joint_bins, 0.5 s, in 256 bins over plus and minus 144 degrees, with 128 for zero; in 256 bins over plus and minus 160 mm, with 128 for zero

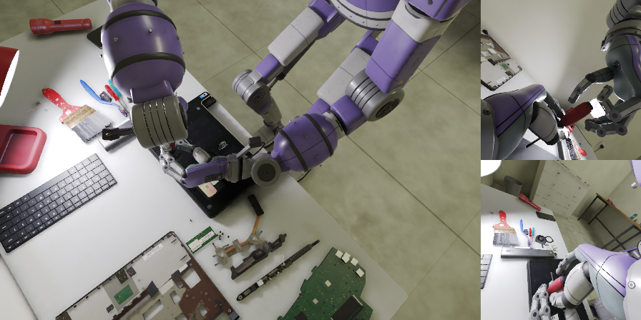R joints 112 1 -101 64 89 -107 -165, 490 -12 158, 3 3 -100, -63 -78 -4, 37, tips 15 21 124, 24 73 125, 6 72 125, -10 40 66. L joints 32 3 -12 76 125 -36 -41, 497 -13 107, 21 -98 -2, -98 -21 -5, 9, tips 15 -30 124, 21 -54 126, 4 -54 125, -10 -35 99. Torso joints 234. Base. Camera 655 340 788, -35 -30 -89, -76 65 8

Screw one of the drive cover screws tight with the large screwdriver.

128 128 128 127 128 128 128 53 128 136 128 128 121 128 128 120 128 128 128 128 128 128 128 128 128 128 128 25 128 128 128 128 128 128 128 128 128 128 128 128 128 128 128 128
